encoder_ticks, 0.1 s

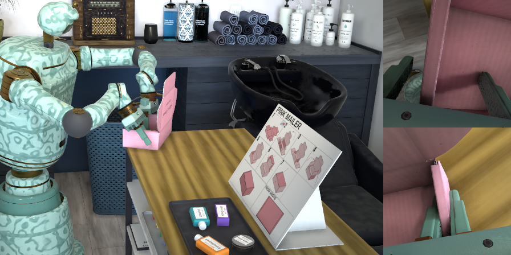R joints 89 33 -82 121 83 -116 124, 538 -104 33, 58 -2 -81, -3 -100 1, 9. L joints 106 32 -97 109 -122 89 48, 502 83 10, 13 -13 -98, -7 -99 12, 88. Torso joints 221. Base. Camera 996 -1985 741, -15 94 -32, 98 17 4
3065,2418,1115,3424,2993,728,3454,9,3250,2409,944,3285,661,3066,2594,88,221,0,0,2048

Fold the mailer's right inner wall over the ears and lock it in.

3056,2418,1110,3420,2973,732,3455,8,3249,2393,925,3275,647,3075,2596,88,220,0,0,2048
